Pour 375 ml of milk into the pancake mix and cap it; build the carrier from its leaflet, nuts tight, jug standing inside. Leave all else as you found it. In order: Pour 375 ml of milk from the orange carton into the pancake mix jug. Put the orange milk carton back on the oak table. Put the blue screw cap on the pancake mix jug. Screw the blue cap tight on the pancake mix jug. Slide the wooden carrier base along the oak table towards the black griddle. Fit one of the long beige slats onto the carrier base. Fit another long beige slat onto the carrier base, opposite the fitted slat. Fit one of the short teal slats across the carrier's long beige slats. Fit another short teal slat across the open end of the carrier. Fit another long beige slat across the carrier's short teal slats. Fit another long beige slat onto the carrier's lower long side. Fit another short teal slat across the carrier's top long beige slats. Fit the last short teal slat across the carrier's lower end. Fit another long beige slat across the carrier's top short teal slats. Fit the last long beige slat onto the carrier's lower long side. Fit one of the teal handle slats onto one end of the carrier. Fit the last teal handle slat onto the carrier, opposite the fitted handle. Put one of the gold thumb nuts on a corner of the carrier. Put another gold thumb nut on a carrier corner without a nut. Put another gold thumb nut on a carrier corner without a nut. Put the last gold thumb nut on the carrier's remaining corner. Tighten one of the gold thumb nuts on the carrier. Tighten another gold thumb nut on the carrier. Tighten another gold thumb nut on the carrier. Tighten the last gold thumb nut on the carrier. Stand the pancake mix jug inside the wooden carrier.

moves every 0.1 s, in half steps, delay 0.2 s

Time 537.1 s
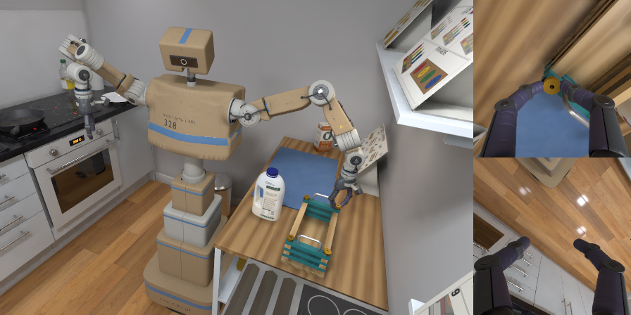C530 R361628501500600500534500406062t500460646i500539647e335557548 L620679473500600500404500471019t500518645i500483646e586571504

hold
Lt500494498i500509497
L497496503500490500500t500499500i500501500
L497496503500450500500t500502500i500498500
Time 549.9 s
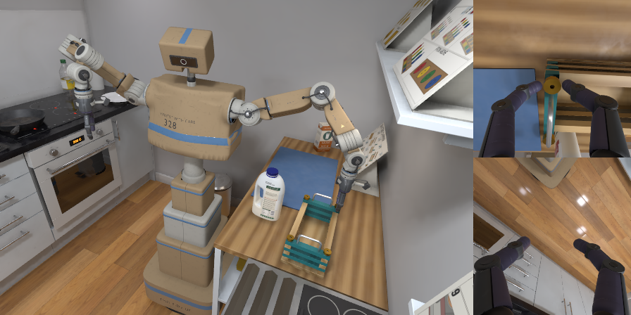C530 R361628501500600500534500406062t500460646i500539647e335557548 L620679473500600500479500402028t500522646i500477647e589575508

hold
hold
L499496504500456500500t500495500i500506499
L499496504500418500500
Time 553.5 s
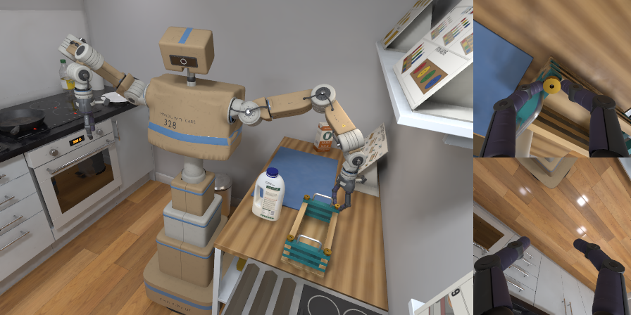C530 R361628501500600500534500406062t500460646i500539647e334557548 L620679473500600500531500405022t500520646i500481647e591578511

L499496502498590499500t500489496i500517493
L499496502498614499500t500489496i500517493
L499496502500618500500
L499496502500618500500i500517494e490486484
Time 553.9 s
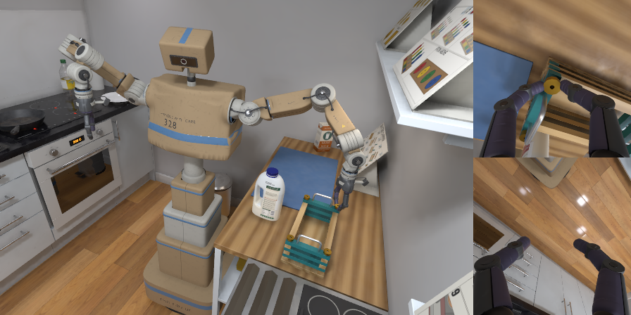C530 R361628501500600500534500406062t500460646i500539647e335557548 L621679473500600500494500400019t500518645i500482646e590577510

L499496502500618500500
L497496503498616499500
L497494503498610499500
L499496502499570502500
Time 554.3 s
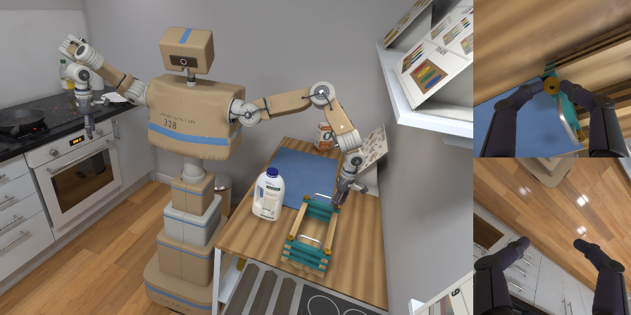C530 R361628501500600500534500406062t500460646i500539647e335557548 L621679473500600501421500438019t500518645i500483646e588574506

hold
L497496503500504500500
hold
hold
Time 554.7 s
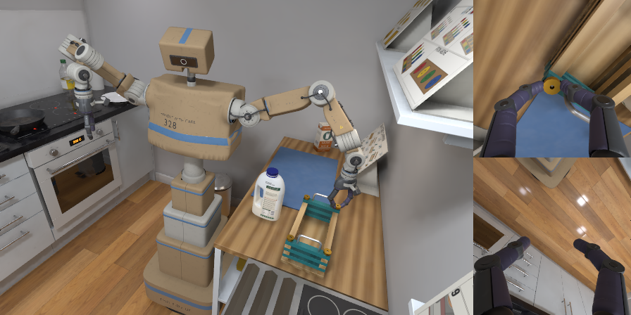C530 R361628501500600500534500406062t500460646i500539647e335557548 L620679473500600500403500476019t500518645i500483646e586571504

hold
hold
Lt500495498i500509497
L499496502499490502500t500501500i500501500
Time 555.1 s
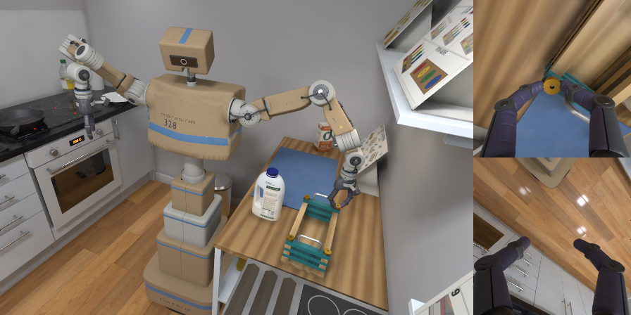C530 R361628501500600500534500406062t500460646i500539647e335557548 L620679473500600500403500475019t500518645i500482646e586571504

L499496502499452502500t500502500i500498500
L497496503500408500500t500503500i500497500
L499496504500386500500
L500496503500382500500
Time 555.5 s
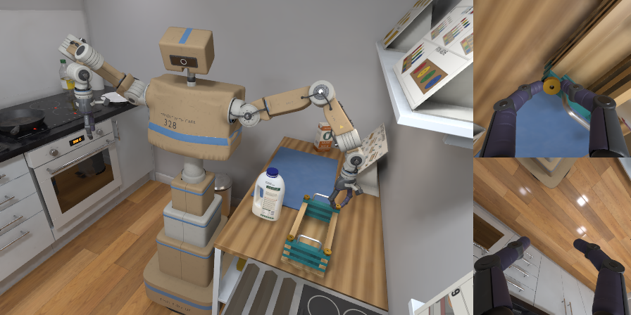C530 R361628501500600500534500406062t500460646i500539647e334557548 L620679473500600500411499454023t500520645i500480647e587572504

L500498503501382498500
L499498502501382498500i500499500e513524519
L497496503500382500500t500501500
L497496503500388500500
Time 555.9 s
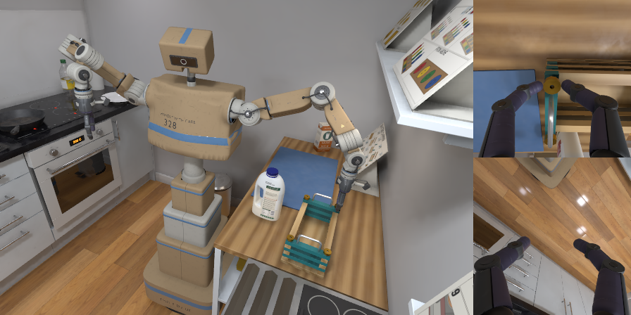C530 R361628501500600500534500406062t500460646i500539647e335557548 L621679473500600500475500403026t500522645i500479647e589575508

L499496504500430500500
L499498502500472500500t500501501
hold
hold
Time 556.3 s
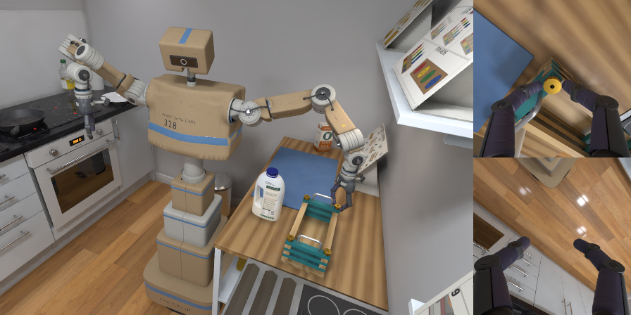C530 R361628501500600500534500406062t500460646i500539647e335557548 L620679473500600500537500407028t500522645i500478647e591579512

Lt500495500i500505500
hold
Lt500494500i500505500
L497496503500508500500t500497500i500501500
